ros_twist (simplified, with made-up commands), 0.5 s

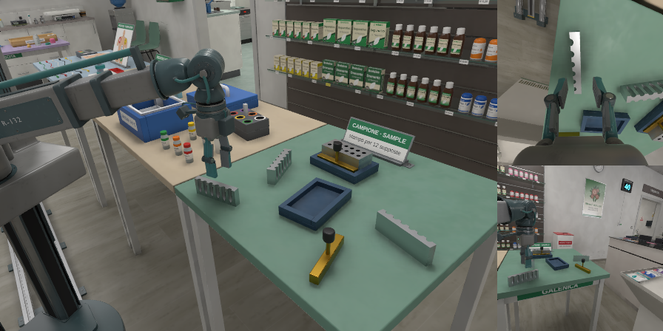R 601 226 950, 0 0 -100, 16 99 0, 42. Base. Camera 991 -391 1340, -40 78 -48, 91 41 -7

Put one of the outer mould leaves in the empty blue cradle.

twist: {linear: {x: -0.009, y: -0.003, z: -0.011}, angular: {x: 0.00, y: 0.00, z: -0.01}}
gripper: {position: 0.042}
cmd_vel: {linear: {x: 0.000, y: 0.000}, angular: {z: 0.000}}
